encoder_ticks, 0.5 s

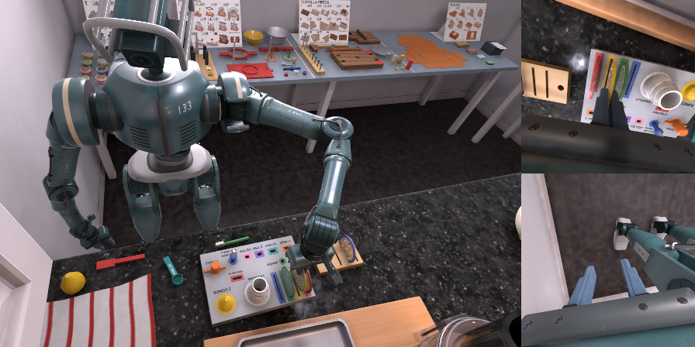R joints 2 27 -113 25 30 19 -113, 3 -334 478, -8 26 -96, -21 94 28, 40. L joints 97 51 -103 84 -84 83 33, 519 313 1037, -1 0 -100, 1 -100 0, 3. Torso joints 485. Base. Camera 801 24 1814, -62 26 -74, 27 96 12
2070,2352,757,2331,2389,2267,762,40,3153,2627,873,3008,1088,2995,2428,3,485,0,0,2048

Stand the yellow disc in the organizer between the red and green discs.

2070,2352,758,2331,2389,2267,762,40,3146,2631,871,3011,1083,2986,2432,0,485,0,0,2048
